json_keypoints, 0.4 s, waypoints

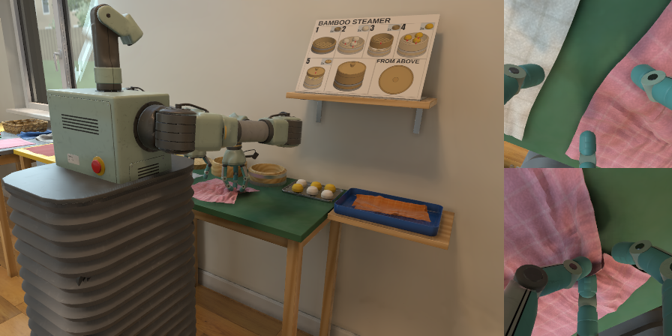R 480 -87 42, -2 -5 -100, -89 -45 4, 17, tips 0 -5 145, 28 16 147, -11 6 148. L 493 130 39, -2 7 -100, 84 -54 -5, 86, tips 0 51 147, 44 -25 146, -44 -26 147. Base. Camera -556 -796 484, 82 50 -28, 53 -85 3
{"right": {"points": [482.6, -81.1, 161.4, 496.8, -78.8, 40.8, 463.4, -95.6, 42.4], "thumb": [0.0, -5.1, 145.3], "index": [28.3, 16.4, 146.6], "middle": [-10.9, 5.7, 147.6]}, "left": {"points": [494.9, 122.5, 158.5, 537.1, 102.1, 36.0, 448.1, 158.8, 41.5], "thumb": [0.0, 50.8, 146.8], "index": [44.3, -25.4, 146.5], "middle": [-43.7, -25.6, 146.9]}, "base": [0.0, 0.0, 0.000]}

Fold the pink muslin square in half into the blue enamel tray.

{"right": {"points": [482.4, -81.1, 161.3, 489.9, -82.1, 41.0, 469.9, -92.2, 41.9], "thumb": [0.0, -4.1, 144.9], "index": [28.0, 16.4, 146.6], "middle": [-3.3, 2.1, 144.2]}, "left": {"points": [494.0, 112.9, 141.1, 536.3, 92.7, 18.6, 444.9, 145.8, 24.0], "thumb": [0.0, 51.0, 146.9], "index": [44.4, -25.4, 147.1], "middle": [-44.1, -25.7, 146.9]}, "base": [0.0, -0.1, 0.000]}
